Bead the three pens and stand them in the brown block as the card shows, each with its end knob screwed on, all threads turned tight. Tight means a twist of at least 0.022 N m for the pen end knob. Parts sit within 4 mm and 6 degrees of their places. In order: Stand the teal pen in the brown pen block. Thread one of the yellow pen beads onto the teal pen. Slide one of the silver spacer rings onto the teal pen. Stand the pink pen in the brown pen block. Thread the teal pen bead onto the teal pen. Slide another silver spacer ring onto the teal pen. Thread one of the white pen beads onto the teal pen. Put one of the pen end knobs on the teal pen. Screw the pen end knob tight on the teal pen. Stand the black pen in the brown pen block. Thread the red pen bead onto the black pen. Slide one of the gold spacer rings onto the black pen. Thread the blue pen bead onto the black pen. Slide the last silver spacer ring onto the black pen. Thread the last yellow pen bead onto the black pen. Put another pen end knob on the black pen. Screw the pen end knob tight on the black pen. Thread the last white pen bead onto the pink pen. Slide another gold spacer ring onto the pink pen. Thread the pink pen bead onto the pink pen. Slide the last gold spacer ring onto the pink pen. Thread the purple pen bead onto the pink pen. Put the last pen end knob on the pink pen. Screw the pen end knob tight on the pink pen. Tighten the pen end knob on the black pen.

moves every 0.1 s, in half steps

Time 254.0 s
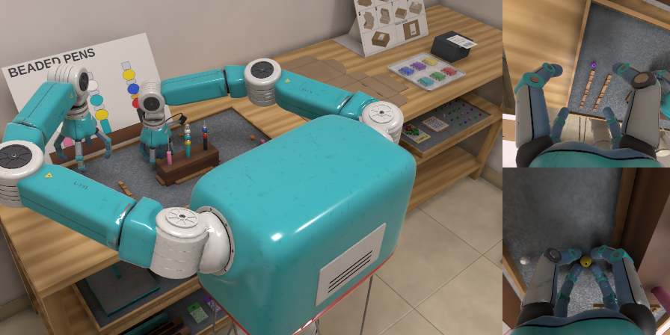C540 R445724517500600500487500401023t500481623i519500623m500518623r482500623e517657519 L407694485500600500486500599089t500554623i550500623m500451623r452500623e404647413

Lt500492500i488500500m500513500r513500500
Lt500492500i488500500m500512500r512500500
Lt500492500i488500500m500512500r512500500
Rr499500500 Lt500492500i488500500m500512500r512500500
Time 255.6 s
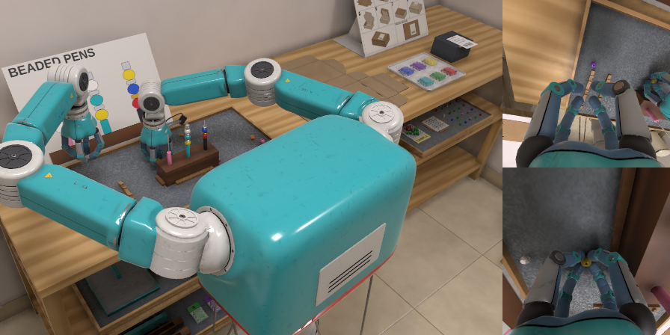C540 R445724517500600500487500401012t500488623i512500623m500513623r487500623e517657519 L407694485500600500486500599021t500519623i516500622m500485622r485500622e404647413

R501478498r505500497 Lt500500501i504500502m500496502r496500502
R506452499t500504499m500495498e507468508 Li503500501m500497501
R513426500i495500498e514450515
R520408500e522440521
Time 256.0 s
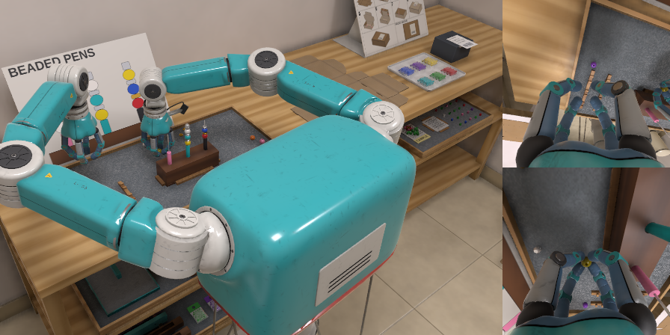C540 R447712517500600501487501401012t500488623i512500623m500513623r487500623e519651521 L407694485500600500486500599024t500519623i518500623m500482623r482500623e404647413

R524402501e527440520 Lr499500500
R530398500e528438519
R534400501e531442519
R542404501e539446522
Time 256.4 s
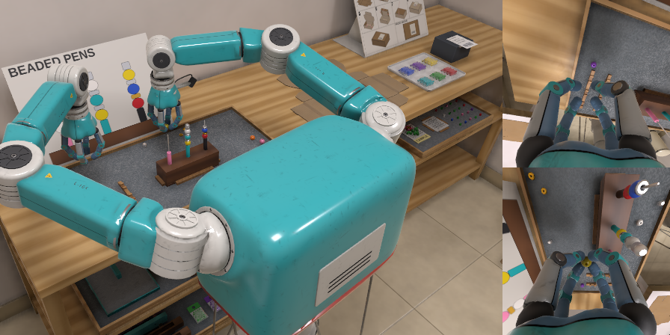C540 R454690517500600501487501401012t500488623i513500623m500513623r487500623e525637525 L407694485500600500486500599024t500519623i519500623m500481623r482500623e404648413

R554412501e550446527
R569438502e559458537
R584474501498500499500e572472547
R580500503
